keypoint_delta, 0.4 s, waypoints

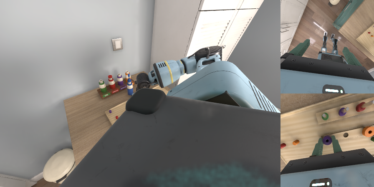R -1 506 451, -8 99 11, 81 0 58, 29. L -319 148 -52, 0 100 0, 50 0 87, 110. Base. Head -60 42. Camera 1422, 0 67 74, 100 0 0

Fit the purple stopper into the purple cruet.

R497442505523499517476499484 L500500500 B500500500
